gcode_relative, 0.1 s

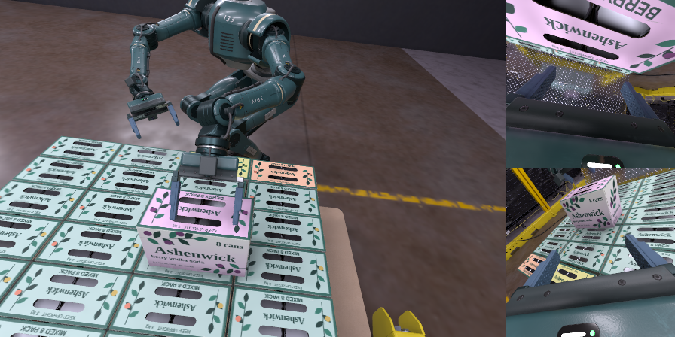R 534 260 607, 16 95 -25, 96 -21 -18, 110. L 622 668 654, 50 54 -68, -75 66 -2, 110. Camera 789 952 1072, -53 -53 -66, -76 65 9

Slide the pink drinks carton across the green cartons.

T2 G91 G1 X6.8 Y3.4 Z-7.7 A0.8 B-0.1 C-0.8 S110.0
